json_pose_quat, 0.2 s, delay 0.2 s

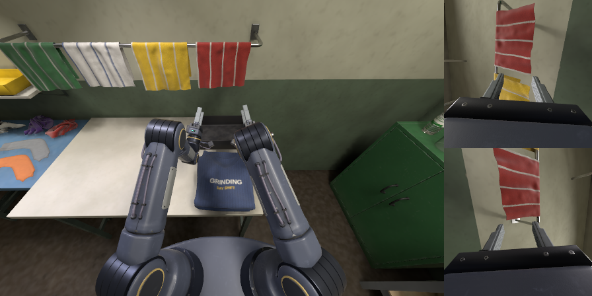R 685 -107 1133, 80 21 56, -57 0 82, 55. L 685 105 1121, 80 -21 56, 58 0 -82, 55. Base. Head 0 49. Camera 57 1 1579, 66 0 -76, 0 -100 0
{"right": {"position": [0.685, -0.107, 1.133], "rotation": [0.590, 0.260, 0.392, 0.656], "gripper": 0.055}, "left": {"position": [0.685, 0.105, 1.121], "rotation": [0.589, -0.258, 0.390, -0.659], "gripper": 0.055}, "base": [0.000, 0.000, 0.000], "head": [-0.001, 0.851]}

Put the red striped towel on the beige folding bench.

{"right": {"position": [0.683, -0.108, 1.134], "rotation": [0.590, 0.260, 0.391, 0.657]}, "left": {"position": [0.682, 0.104, 1.123], "rotation": [0.590, -0.256, 0.389, -0.660]}, "base": [0.042, 0.005, 0.004], "head": [0.001, 0.851]}
